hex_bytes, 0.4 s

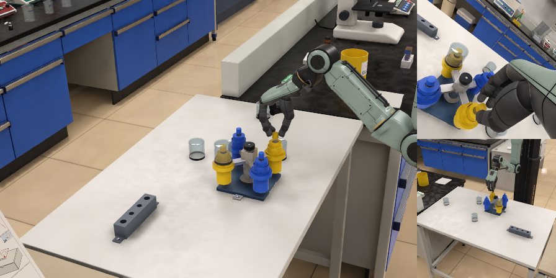R 170 761 1508, -1 100 0, -88 -1 48, 14, tips 20 36 149, 32 69 150, 8 70 150, -13 52 68. Base. Camera 1755, -1 46 89, 100 3 0

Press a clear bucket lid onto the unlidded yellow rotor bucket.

5D98967E28047FD8D39127FE7528027F78DF7FD8018CC8018007DD886800800800
